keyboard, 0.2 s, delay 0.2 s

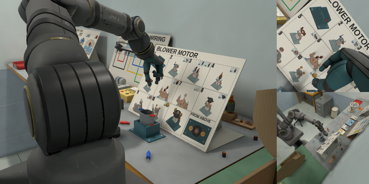R 50 245 878, 0 100 0, 74 0 67, 10, tips 13 23 104, 13 56 105, 5 36 61. Base. Camera 411, 0 30 95, 100 1 0

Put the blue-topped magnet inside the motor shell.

> thumb 0 0 -1
